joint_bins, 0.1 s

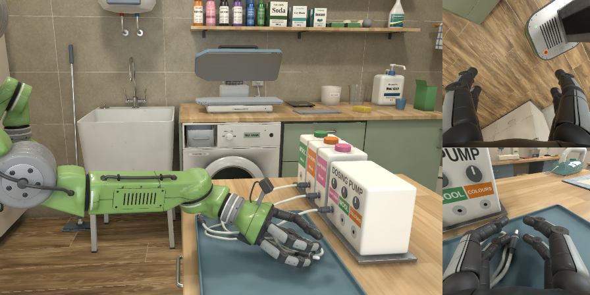R joints 63 -28 66 45 99 49 -24, 188 -740 36, -22 -91 -34, -97 24 -1, 23, tips 19 -19 147, 18 19 146, -18 19 146, -18 -18 147. L joints -40 -7 44 81 106 164 115, 385 -57 35, 0 0 -100, -86 51 0, 126, tips 18 74 147, 18 -74 147, -18 -74 147, -18 74 147. Torso joints 749. Base. Camera -464 -622 400, 96 8 -26, 8 -100 1

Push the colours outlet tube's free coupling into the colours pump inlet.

127 129 128 127 128 129 128 46 128 128 128 128 128 128 128 128 128 128 128 128 128 128 128 128 128 128 128 255 128 128 128 128 128 128 128 128 128 128 128 128 128 128 128 128
